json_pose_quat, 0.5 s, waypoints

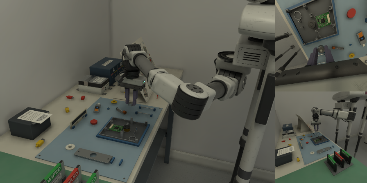R 619 148 105, 2 1 -100, 100 6 2, 23. Base. Camera 191 977 584, 39 -82 -42, -90 -44 3
{"arm": {"position": [0.619, 0.148, 0.105], "rotation": [0.004, 0.686, 0.728, 0.007], "gripper": 0.023}, "base": [0.000, 0.000, 0.000]}

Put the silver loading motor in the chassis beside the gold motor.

{"arm": {"position": [0.555, 0.256, 0.064], "rotation": [0.001, 0.599, 0.801, 0.006], "gripper": 0.017}}
